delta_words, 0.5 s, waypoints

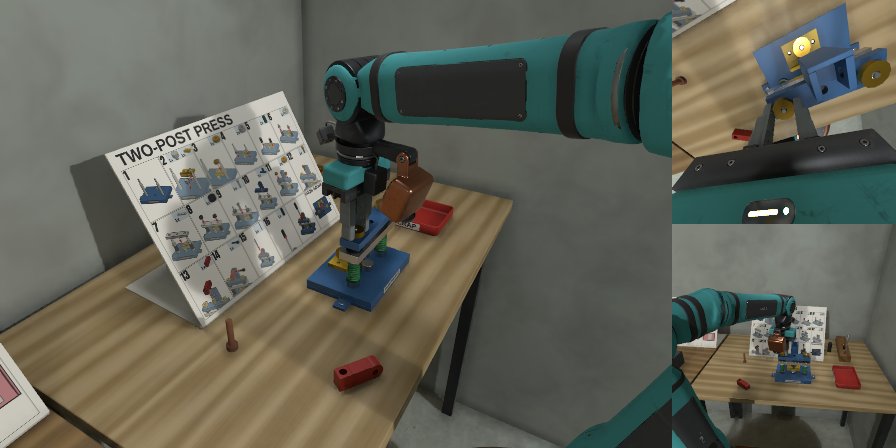R 36 395 657, 0 100 0, 65 0 76, 27. Camera 530, 1 51 86, 100 -1 0

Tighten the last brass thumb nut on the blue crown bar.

R right 0 cw 1 open 12
